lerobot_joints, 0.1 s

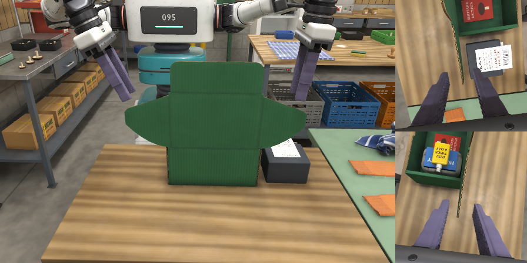R joints 99 16 -78 48 -73 93 -54, 605 -66 1106, 0 41 -91, 100 -1 0, 40. L joints 112 28 -109 32 -68 101 -88, 609 356 1113, 0 -9 -100, -100 2 -1, 40. Torso joints 381. Base. Camera 1340 112 1387, -88 0 -47, -1 100 1
{"right_j1.pos": 99.3, "right_j2.pos": 16.1, "right_j3.pos": -78.4, "right_j4.pos": 47.5, "right_j5.pos": -72.6, "right_j6.pos": 92.6, "right_j7.pos": -54.0, "right_grip.pos": 31, "left_j1.pos": 111.7, "left_j2.pos": 28.0, "left_j3.pos": -109.0, "left_j4.pos": 31.6, "left_j5.pos": -67.8, "left_j6.pos": 101.4, "left_j7.pos": -87.6, "left_grip.pos": 31, "t1.pos": 380.8, "forward.pos": 0.0, "left.pos": 0.0, "turn_left.pos": 0.0}

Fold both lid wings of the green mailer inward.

{"right_j1.pos": 99.3, "right_j2.pos": 16.1, "right_j3.pos": -78.4, "right_j4.pos": 47.6, "right_j5.pos": -72.6, "right_j6.pos": 92.6, "right_j7.pos": -53.9, "right_grip.pos": 31, "left_j1.pos": 111.6, "left_j2.pos": 27.7, "left_j3.pos": -109.0, "left_j4.pos": 31.1, "left_j5.pos": -67.8, "left_j6.pos": 101.4, "left_j7.pos": -87.9, "left_grip.pos": 31, "t1.pos": 380.8, "forward.pos": 0.0, "left.pos": 0.0, "turn_left.pos": 0.0}
